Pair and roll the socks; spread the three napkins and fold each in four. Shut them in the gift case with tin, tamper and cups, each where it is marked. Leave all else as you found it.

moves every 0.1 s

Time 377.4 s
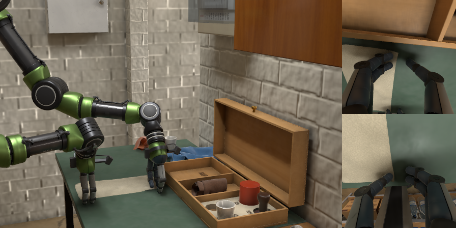C513 R435642576500600499536499407028t500478645i512524647m488523647e373580507 L490642597500600500536500407027t500524646i512479646m488480646e400568619

R499499500493500497500t500501500i500502501 L499498501i500501500
R499492499499500499500i500497500m500498500 L499490500498500499500t500498499
R499482499502500500500i500495499m500495499 L498480502502500500500t500497499
R502470499504499497500 L496469505505500497500t500497499
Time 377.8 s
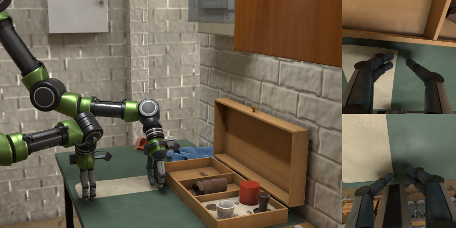C513 R436639576502600497536497407026t500479645i512522647m488523647e374580506 L490638598501600498535497407026t500523646i512480646m488480646e398569620

R506463499506498493500m500496499 L492463511507502494500
R516463498507496488500 L485464522508503489500
R527468498507495484500m500499500 L479468533508504485500t500499500
R537475497506495482500 L473475541508505483500
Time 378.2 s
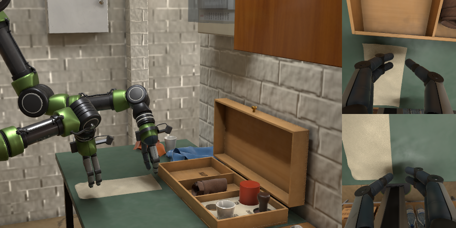C513 R442627575516599506540499408024t500479645i512520647m488520647e371579505 L486627605515599506532501405024t500522646i512480646m488480646e387575621

R542481497506495481500 L470481545508505482500
R543486498505494481500 L470486544509507483500
R541489498503492481500 L470490542510508484500
R539492498501490481500 L470492540512510485500
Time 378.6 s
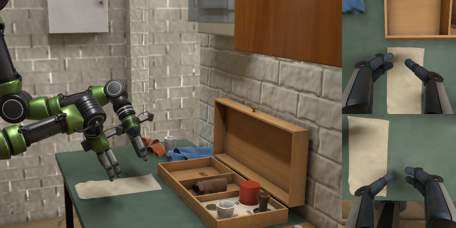C513 R457622575536593513546495412024t500479645i512520647m488520647e371580508 L476622620535593513525505403024t500521646i512480646m488480646e369580624

R538493499500489482500 L469494539513511486500
R537495499500488482500 L468495538513512487500
R536496500500488482500 L468497536512512488500
R530497500500490484500 L473498530510510489500
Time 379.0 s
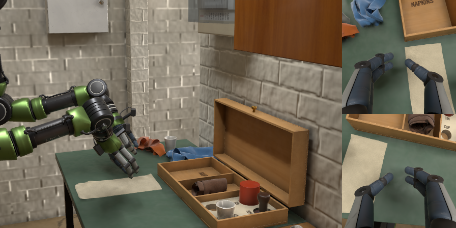C513 R470621575552583519556484419024t500479645i512520647m488520647e374581511 L466620633551584520512516402024t500521646i512480646m488480646e353582623

R523499500499492488500 L478499523508507492500
R514499500 L486499514506504495500
R507500500500498496500
hold
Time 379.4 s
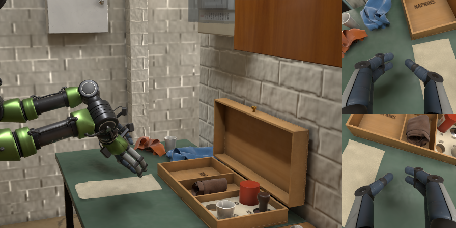C513 R475620575558579522559479422024t500479645i512520647m488520647e376581513 L462620638557579522509521403024t500521646i512480646m488480646e346582621

hold
R499499499500500500500 L499500500500500500500
hold
R499499500
R499499500493490497500t500493500i500507500m500507500 L499499500507510502500t500507500i500493500m500493500
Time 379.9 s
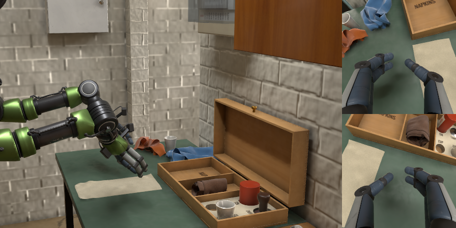C513 R475620575558579522559479422024t500479645i512520647m488520647e376581513 L462620638557579522508521403024t500521646i512480646m488480646e346582621

R499499500480473492500 L499499499519527507500
R499500500469458488500 L500499499531542512500
R499500500463450486500 L500500499537550515500m500497500
R499500500461447486500 L499500500539553516500
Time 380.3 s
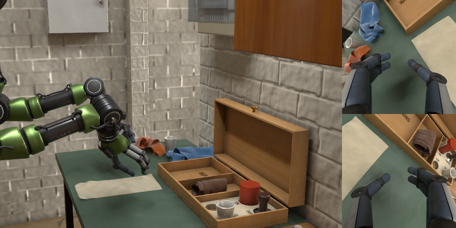C513 R476620575559578522578452460037t500472645i512527647m488527647e382582515 L462620638558578522468547418037t500528646i512474646m488474646e352582623

R499499500460446486500 L499499500540554516500
R499499499459446486500 L498498499540554516500
R498499499459446485500 L498499499540554516500
R498499500460446485500 L498499499540554516500
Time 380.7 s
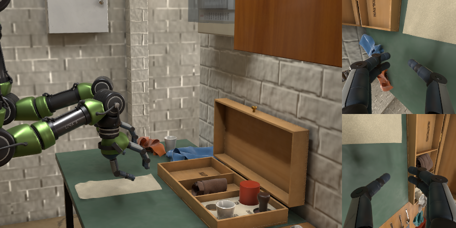C513 R476620575558578523569438537038t500472645i512527647m488527647e388582518 L462620638558578522424562481038t500528646i512473646m488473646e358582623

R498499500460446485500 L499499499540554516500
R499499500459446485500 L499499499540554516500
R499499500459446484500 L499500499541554516500
R498499499459446484500 L499499500541554516500
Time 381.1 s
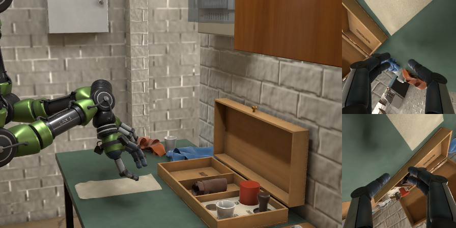C513 R476620575557579523517462591038t500472645i512527647m488527647e387582517 L462620638558579521427539556038t500528646i512473646m488473646e357582622

R498499499460446484500 L498499500541554515500
R499499499460446484500 L498499500541554515500
R499500499460445484500 L498500500541554515500
R499500499460445484500 L499500500541555515500
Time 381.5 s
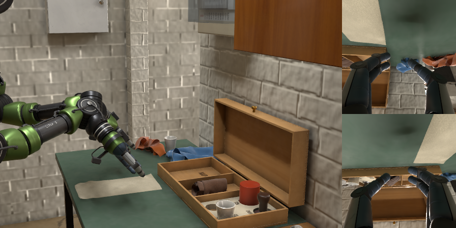C513 R476620575557579523453509588038t500472645i512527647m488527647e382582510 L462620638558579521476491597038t500528646i512473646m488473646e349582623

R499500499460445484500 L498500500540555515500
R498499501466454487500 L497499498533547513500
R496499502477468494500 L495499497521532510500
R495499505486480501500 L494499494511521510500
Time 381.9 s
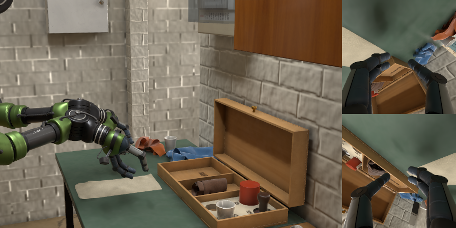C513 R475620575556580521420545540038t500472645i512527647m488527647e377580503 L462620638556580521533455583038t500528646i512473646m488473646e339582624

R494500507489485506500 L492500491505516512500
R492500510489485509500 L491500489503516515500
R491500511488485510500 L490501487503516516500
R490501512488484511500 L490501486503517517500
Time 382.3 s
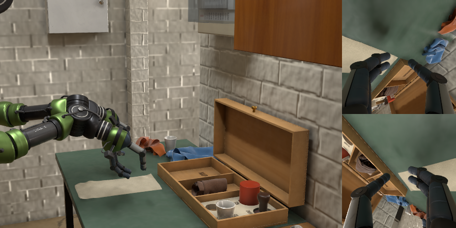C513 R473621578545588518411541519038t500472645i512527647m488527647e377580504 L459621634546587516555458573038t500528646i512473646m488473646e338581624

R489502513488484511500 L490501485502517517500
R489502514488484512500 L491502485501517517500
R488503515489485512500 L491503484500517517500
R487504516490485514500 L491505484499517517500
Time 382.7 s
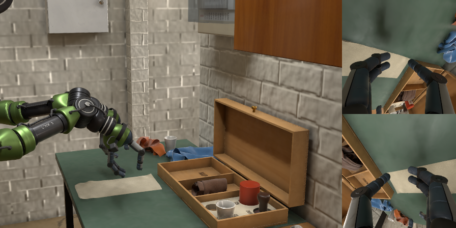C513 R469622583529595512405530497038t500472645i512527647m488527647e381581509 L455622629530595510575470559038t500528646i512473646m488473646e340582624

R486507517491485515500 L491506483497517517500
R485509518492486516500 L492509482495516517500
R485512519493486517500 L493512481495516517500
R486517519494487515500 L495518481495515516500
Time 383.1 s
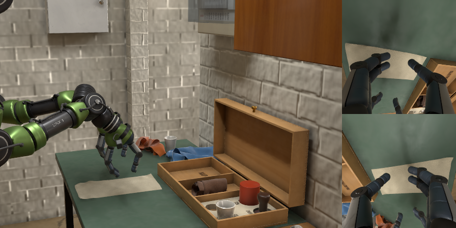C513 R464625589510599506403511478038t500472645i512527647m488527647e386582516 L453625623512599502589489544038t500528646i512473646m488473646e345582623

R488525518495489513500 L498525482496513513500
R490529514496492509500 L500529484497509510500
R493529510 L501529488
R495522506 L500522492
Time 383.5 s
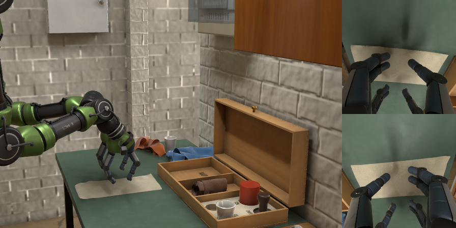C513 R460634594498600500405498468038t500472645i512527647m488527647e391582521 L452634618499600498594502533038t500528646i512473646m488473646e350582622

R497512503 L499513496
hold
R499501500
hold
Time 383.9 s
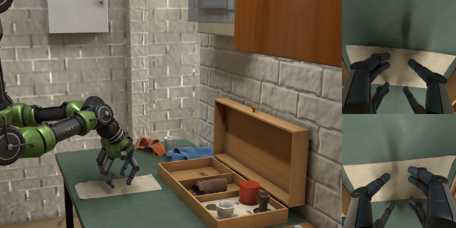C513 R460638595497600501405498467038t500472645i512527647m488527647e391582521 L452637617498600498595502533038t500528646i512473646m488473646e351582622

hold
R499501500 L499501500
R499503500 L499503500
R499506500 L499506500
R499508499 L499508500
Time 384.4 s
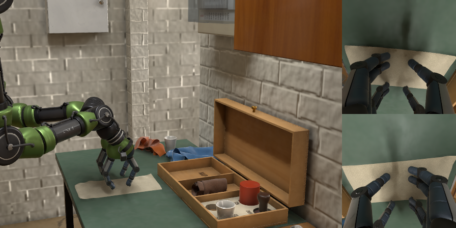C513 R460639595497600501405498467038t500472645i512527647m488527647e391582521 L452638617498600498595502533038t500528646i512473646m488473646e351582622

R499509499 L500509500
R499510499 L500509499
R499509500 L500508499
R499506500 L499507499
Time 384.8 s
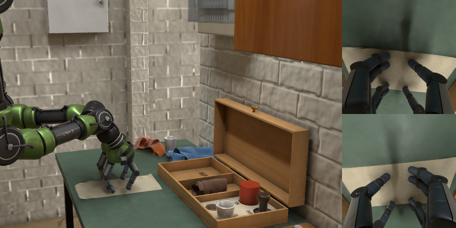C513 R460642595497600501405498468038t500472645i512527647m488527647e391582521 L452642617498600498594503533038t500528646i512473646m488473646e351582622

R500503500
hold
hold
Rt500503501i500496500m500495500 Lt500496500i500503500m500504500
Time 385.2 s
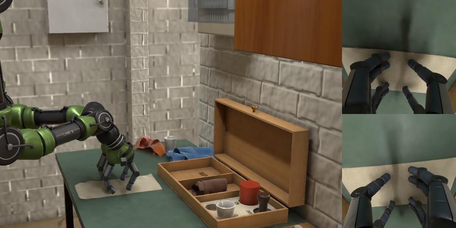C513 R460642595498600501405498468037t500473645i512528647m488527647e391582521 L452642617499600498594502533037t500528645i512473646m488473646e351582622

Rt500504501i500495500 Lt500495500i500504500
Rm500495500 Lm500505500
R498503499t500505500i500495500m500495500 Lt500496500i500504500m500505500
Rt500506500i500495500m500495500 Lt500496500i500504500m500505500
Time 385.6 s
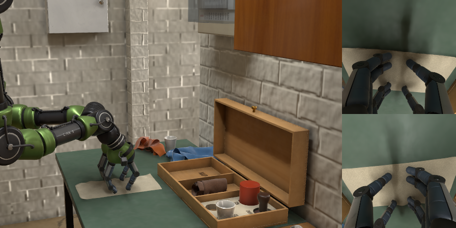C513 R460642595498600501405499468029t500476646i512523647m488522647e391582521 L453642617499600498595502533029t500524645i512477646m488478646e351582622

Ri500495500m500495500 Lt500496500i500504500m500505500
Rt500505500i500495500m500495500 Lt500496500i500504500m500505500
Rt500505500i500495500m500495500 Lt500496500i500504500m500505500
Rt500505500i500495500m500495500 Lt500496500i500504500m500505500
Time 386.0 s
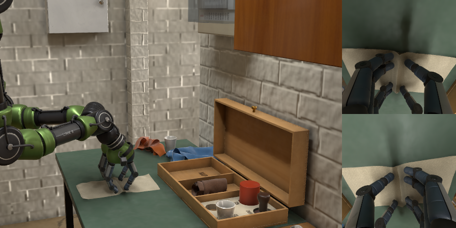C513 R460642595498600501405499467018t500482645i512518647m488517647e391582521 L453642617499600498595502533020t500520645i512481646m488484646e351582622

Rt500505500i500495500m500494500 Lt500496500i500504500m500505500
Rt500505500i500495500m500494500 Lt500496500i500504500m500505500
Rt500505500i500495500m500494500 Lt500496500i500504500m500505500
Rt500505500i500495500m500494500 Lt500496500i500504500m500505500
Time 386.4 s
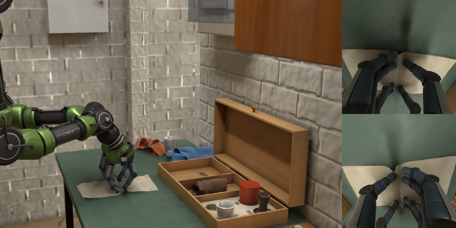C513 R460642595498600501405498467008t500487645i512514647m488511647e391582521 L452642617499600498595502533011t500516645i512486646m488489647e351582622

Rt500505500i500495500m500494500 Lt500496500i500504500m500505500
Rt500505500i500495500m500494500 Lt500496500i500504500m500505500
Rt500505500i500495500m500494500 Lt500496500i500504500m500505500
Rt500505500i500494500m500494500 Lt500496500i500504500m500505500
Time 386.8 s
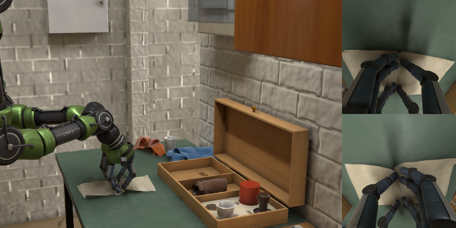C513 R460642595498600501405498467000t500491646i512510647m488506648e391582521 L452642617499600498595502533002t500512645i512490646m488494647e351582622

Rt500501499i500493499m500497499 Lt500496500i500504500m500505500
Rt500506497i500494497m500494497 Lt500496500i500505500
Rt500516492i500487494m500486493 Lt500501500i500505500m500504499
Rt500525487i500482491m500481490 Lt500501500i500505500
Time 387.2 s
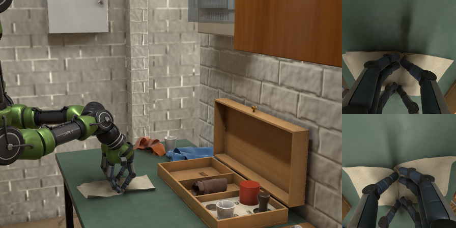C513 R460642595498600501405498467000t500491646i512508647m488505647e391582521 L452642617499600498595502533000t500511646i512494647m488497648e351582622

Rt500527485i500480490m500478489 Li500505500
Lt500494498i500503498m500506497
Lt500485493i500509495m500512494
Lt500477488i500515491m500519490
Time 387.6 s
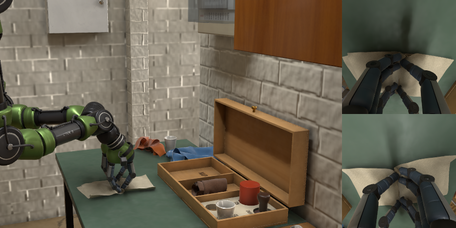C513 R460642595498600501405498467000t500492646i512508647m488504647e391582521 L452642617499600498595502533000t500510645i512497646m488498647e351582622

Lt500476487i500516491m500520489
hold
hold
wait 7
R499502498
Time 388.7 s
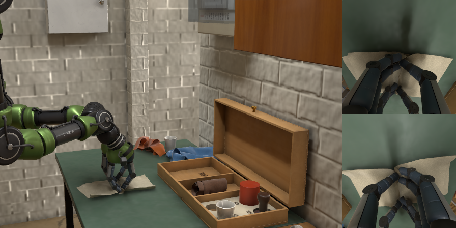C513 R460642595498600501405498467000t500492646i512508647m488504647e391582521 L452642617498600498595502533000t500509645i512498646m488498647e351582622

hold
L499500500
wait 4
R499500499 L499498500
R499498499 L499496500
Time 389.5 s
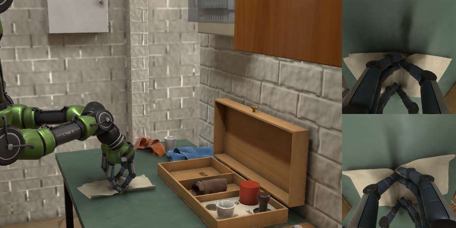C513 R460642595497600501405498467000t500493645i512507647m488504647e391582521 L452642617498600498595502533000t500509645i512498646m488498647e351582622

R499494499 L499493500
R499491499 L499491500
R499489499 L499489500
R499488499 L499488500
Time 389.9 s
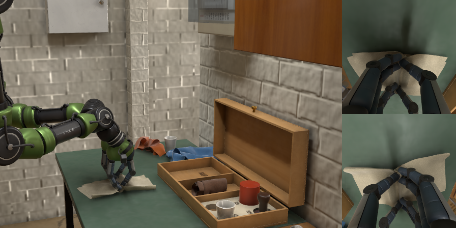C513 R460639595498600501405498467000t500493645i512507647m488504647e391582521 L452639617498600498595502533000t500509645i512498646m488498647e351582622

R499488499 L499488500
R499489500 L500489500
R499490500 L499491500
R499492500 L500492500
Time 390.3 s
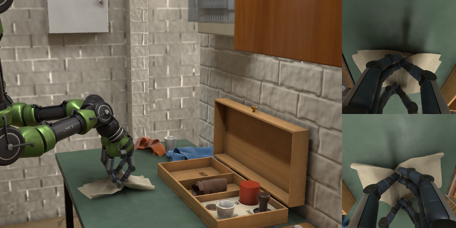C513 R460636595497600501405498467000t500493645i512507647m488504647e391582521 L452636617498600498595502533000t500509645i512498646m488498647e351582622

hold
hold
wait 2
R498501499 L497501499
R496503498 L495503499
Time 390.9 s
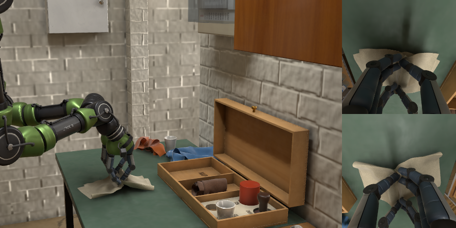C513 R460635595497600501405498467000t500493645i512507647m488504647e391582521 L452635617498600498595502533000t500509645i512498646m488498647e351582622

R494506497 L493506498
R492508497 L492508497
R491510496 L491509497
R491511496 L491510496
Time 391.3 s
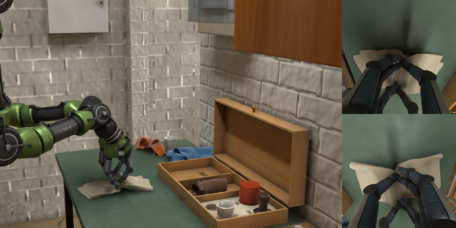C513 R457638594498600501405498467000t500493645i512507647m488504647e390582519 L450637616498600498595502533000t500509645i512498646m488498647e349582623

R491511496 L491511497
R492511497 L492511497
R494510498 L494510498
R495509498 L496508498
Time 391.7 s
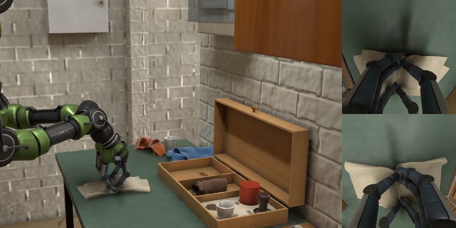C513 R455641593498600501405498467000t500493645i512507647m488504647e388582518 L447641615498600498595502532000t500509645i512498646m488498647e346582623

L497505499
hold
hold
hold
R498503498t500521488i500484492m500482491 L498502500t500481489i500513493m500516491
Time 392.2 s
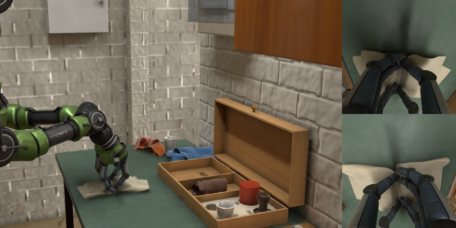C513 R455642593498600501405498467000t500493645i512507647m488504647e388582517 L447642615499600498595502533000t500508644i512498646m488498647e346582623

R497503498t500506495i500498497m500498496 L497502500t500495496i500499498m500501497
R496503497t500486500i500515500m500512499 L496502499t500513500i500483500m500484500
R495502497t500478501i500520501m500525500 L495501499t500521501i500477501m500480500
R495501497t500474502i500523501m500527501 L495500499t500524503i500476502m500476501
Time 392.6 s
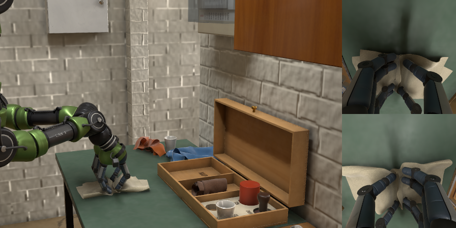C513 R454642593498600501405498467019t500481645i512519646m488517646e388582517 L446642615498600498595502533020t500521644i512482646m488485646e345582623

R495501498t500477501i500521500m500525500 L495500498t500520501m500475500
R495502498t500483500i500516499m500517499 L496500498t500514500m500486500
R496501498t500487500i500510500m500511499 L496501498t500510500i500497500m500496500
R496501499500500501500t500495500i500501500m500504500 L496500498t500504500i500501500m500501500
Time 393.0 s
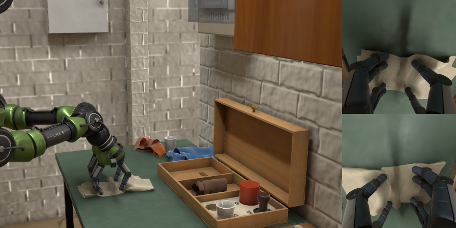C513 R452642592498600501405498467056t500464645i512536646m488537646e387582516 L445642614498600498595502533050t500537645i512471647m488469646e344582623

R496501499t500511499i500490500m500490500 L496500498t500491500i500506499m500506500
R496501498t500523496i500482498m500481498 L496500498t500481497i500513497m500512498
R495501498t500529492i500479495m500477496 L496500498t500473493i500518495m500518496
R495501498t500521493i500484496m500483496 L495500498t500480494
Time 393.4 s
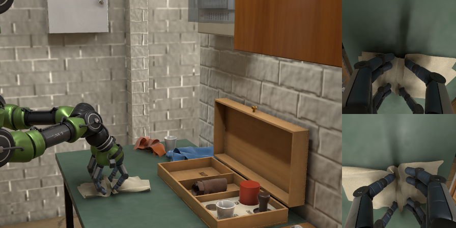C513 R451643592497600501405497467014t500487640i512518643m488519643e386582515 L444643614498600498595502533016t500516641i512485643m488482644e343582624

R495500499t500509498i500491498m500490498 L495499498t500492499i500507499m500507499
R495499498t500499503i500498501m500498501 L495500499t500501503i500501502
R496499498t500495505i500502503m500501503 L496500499t500504504i500499503m500499502
R497499499t500495504m500503503 L497500499t500504503i500499502
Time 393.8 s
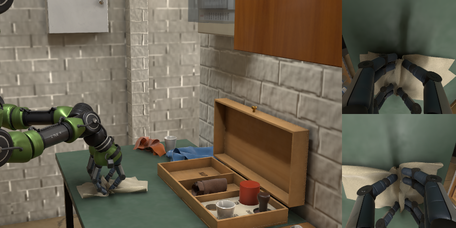C513 R450643591497600501405497467010t500488642i512515644m488515644e386582514 L442643613498600498595502533011t500515643i512488645m488485644e342582624

Rt500496503i500502502 Lt500503502i500499501
Lm500499501
R499500499t500497502i500501501 Lt500502501i500499501
Ri500501501m500501501 Lt500502501m500499501
hold
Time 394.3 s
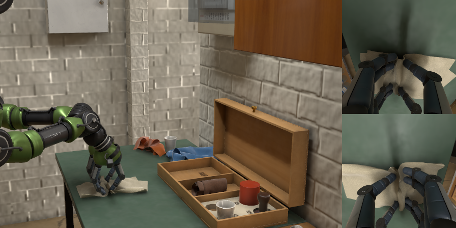C513 R450642591497600501405498467014t500486644i512516646m488517646e386582514 L442642613498600498595502533015t500517644i512487646m488483646e342582624

Lt500502501
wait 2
R499495500t500497501i500501500m500501500 L499494500t500502501i500499501
R499488500t500494501i500503500m500503500 L499487500t500504501i500495501m500497501
R500477499t500492501i500506500m500505500 L499476501t500506501i500492501m500495501
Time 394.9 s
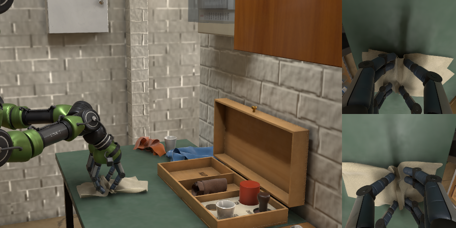C513 R450640591497600501405497467020t500482645i512518646m488519646e386582514 L442640613498600498595502533019t500520645i512484647m488482647e341582624

R501469498501499499500m500505500 L500469502500500499500t500505500i500492500m500494500
R504465496502499496500t500496500 L500465505500499496500m500496500
R508465494504498494500t500498500 L501465509501499493500
R513467491505498492500 L502467514501498491500
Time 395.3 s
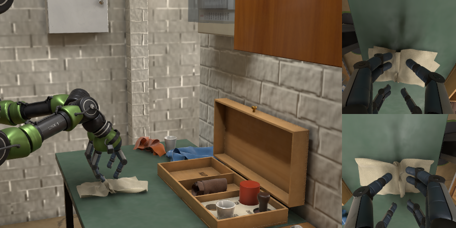C513 R452629590501600504406503466029t500476645i512522646m488523646e385582512 L443629615503600498594497533029t500524645i512478647m488478647e340582624

R516469489505498491500 L503469518501498490500i500499500
R520472489505498491500 L506472521502498489500
R524475490505498490500 L509474523502499489500
R528478492506499490500 L514479523503499489500
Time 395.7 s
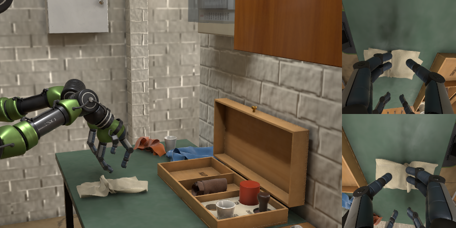C513 R459620586512599510408515464029t500476645i512522646m488523646e382581510 L445619623516599500592485535029t500524645i512477647m488478647e336581624

R529482495506500490500 L517482523502500489500
R526487497504500492500 L517487520502500491500
R521491498503500494500 L515491516502500493500
R513495499502500496500 L509495510
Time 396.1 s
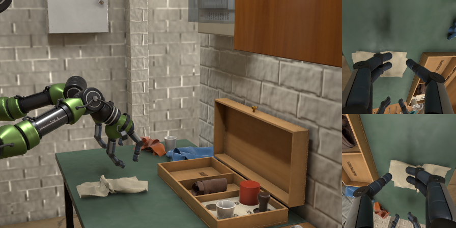C513 R468615586520597515409524465029t500476645i512522646m488523646e381581511 L451615629525597502591476535029t500524645i512477647m488478647e336581623

L504498505
hold
hold
hold
hold
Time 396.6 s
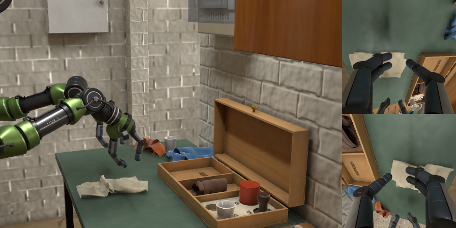C513 R469615586521596516410526465029t500476645i512522646m488523646e381581511 L452615630526596502590475535029t500524645i512477647m488478647e337581622

R501500504499499501500t500501500m500499500 L494500497500501501500t500498500i500502500m500502500
R503500510498498502500t500507498i500496499m500495499 L487500495499501503500t500494499i500505499m500505499
R505500518497497505500t500502500i500499500m500498500 L478500491499502505500t500498499i500502499m500502499
R507501524496496506500t500507498i500494499m500494499 L472502489499503507500t500493498i500506498m500506498
